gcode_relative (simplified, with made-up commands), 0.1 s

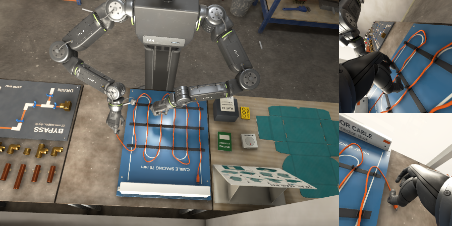R 475 -180 89, 6 21 -98, 95 -31 0, 12, tips 15 22 91, 14 57 92, 5 36 62, -9 34 55, -18 33 50. L 383 0 93, 20 -3 -98, 13 99 0, 13, tips 14 -21 90, 15 -58 91, 5 -36 62, -8 -34 55, -18 -33 50. Base. Camera 914 -16 1137, -46 6 -89, -3 100 9

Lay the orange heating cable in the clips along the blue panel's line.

T1 G91 G1 X2.9 Y-4.9 Z-9.0 A0.4 B-0.3 C-2.1 S12.3
T2 G91 G1 X-13.1 Y-3.1 Z-0.1 A0.0 B0.5 C0.0 S13.1
